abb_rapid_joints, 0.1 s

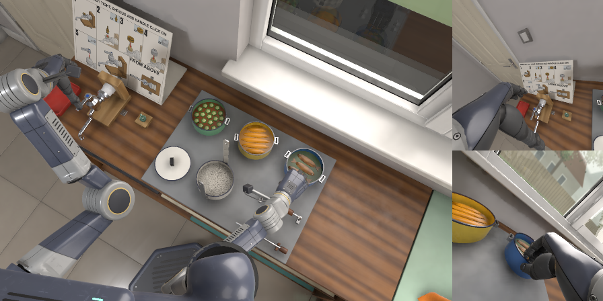R joints 86 -18 -25 101 19 -26 -30, 349 -497 63, 28 -31 -91, 61 -67 42, 1, tips 15 39 125, 21 57 126, 4 53 126, -13 56 122, -28 53 110. L joints -39 75 37 83 -41 -100 -5, 600 81 425, 6 -15 -99, -99 -11 -4, 96, tips 15 12 123, 21 -106 124, 4 -106 125, -13 -107 122, -28 -104 102. Torso joints 670. Base. Camera 100 -216 1175, 33 -7 -94, -17 -99 1
T_ROB_R: MoveAbsJ [85.6,-17.9,-25.4,101.1,19.2,-25.8,-30.3], vmax, fine, tool0;
T_ROB_R: g_MoveTo 1.3;
T_ROB_R: Set_thumb [15.4,38.8,125.0];
T_ROB_R: Set_index [21.2,56.9,125.7];
T_ROB_R: Set_middle [4.0,53.3,126.2];
T_ROB_R: Set_ring [-12.9,56.5,122.2];
T_ROB_R: Set_little [-28.0,52.7,109.7];
T_ROB_L: MoveAbsJ [-38.5,75.0,37.1,82.8,-41.0,-99.7,-4.7], vmax, fine, tool0;
T_ROB_L: g_MoveTo 96.0;
T_ROB_L: Set_thumb [15.0,12.0,123.1];
T_ROB_L: Set_index [21.1,-105.6,124.2];
T_ROB_L: Set_middle [4.0,-106.2,125.3];
T_ROB_L: Set_ring [-12.6,-106.9,121.5];
T_ROB_L: Set_little [-28.2,-104.4,102.2];
Set_torso [669.6];
Set_base [0.0,0.0,0.0];

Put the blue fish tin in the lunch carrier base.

T_ROB_R: MoveAbsJ [86.2,-18.0,-26.1,102.7,17.9,-27.1,-29.0], vmax, fine, tool0;
T_ROB_R: g_MoveTo 0.0;
T_ROB_R: Set_thumb [19.3,72.8,106.0];
T_ROB_R: Set_index [19.2,33.9,115.7];
T_ROB_R: Set_middle [5.0,44.3,120.2];
T_ROB_R: Set_ring [-11.9,49.9,119.8];
T_ROB_R: Set_little [-27.9,50.1,109.6];
Set_base [0.0,-0.1,0.0];
